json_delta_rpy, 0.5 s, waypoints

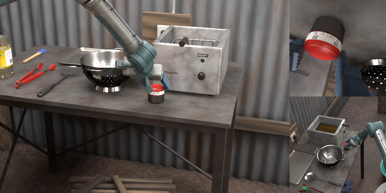R 777 43 857, 43 57 -70, -80 61 0, 60. Camera 69 -1211 1422, 45 81 -39, 88 -48 0

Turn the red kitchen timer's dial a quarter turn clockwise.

{"arm": {"position": {"x": 9.8, "y": 5.6, "z": -8.8}, "rotation": {"roll": 0.0, "pitch": 1.1, "yaw": -21.4}, "grip": 0.51}}
